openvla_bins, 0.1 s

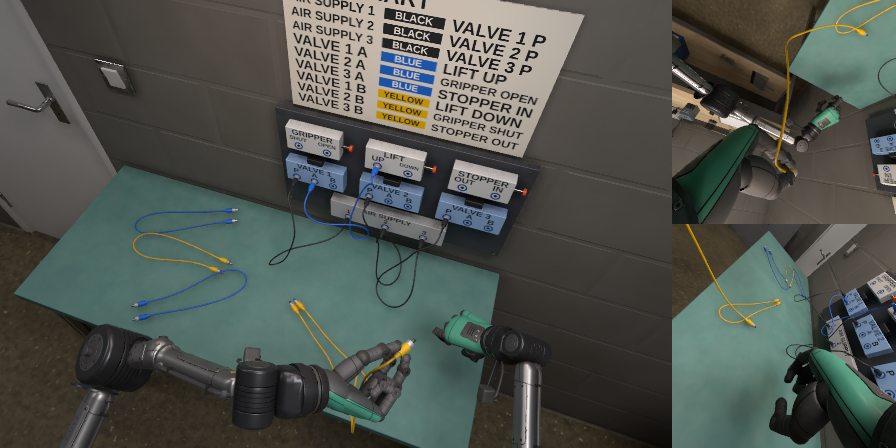R 260 266 1014, 13 46 88, -80 -47 37, 12, tips 18 27 106, 18 66 108, 6 44 74, -10 40 66, -22 39 60. L 87 190 684, 78 -51 37, -38 -85 -37, 2, tips 15 -36 124, 24 -50 125, 6 -57 126, -11 -43 56, -22 -42 51. Base. Camera 1104, -1 -59 -80

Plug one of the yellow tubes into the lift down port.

128 128 128 128 128 128 32 128 128 128 128 128 128 128 128 128 128 128 128 128 128 128 128 128 128 128 128 128 0 128 128 128 128 128 128 128 128 128 128 128 128 128 128 128 128 128 128
